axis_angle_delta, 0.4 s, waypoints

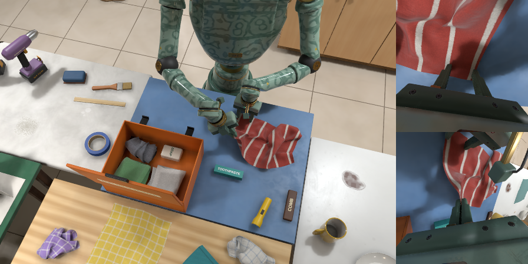R 473 0 106, 3 50 -87, -15 86 49, 2. L 334 58 14, 5 -2 -100, -37 -93 0, 48. Base. Camera 1149 -86 1368, -47 -4 -88, -5 100 -2

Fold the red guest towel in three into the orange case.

right position: 0.0 0.0 0.0; rotation: 0.32 0.69 -0.65 0.1; gripper: 0.0
left position: 0.0 0.1 -0.2; rotation: -0.92 0.36 0.19 0.2; gripper: 3.8
base: 0.0 0.0 0.0
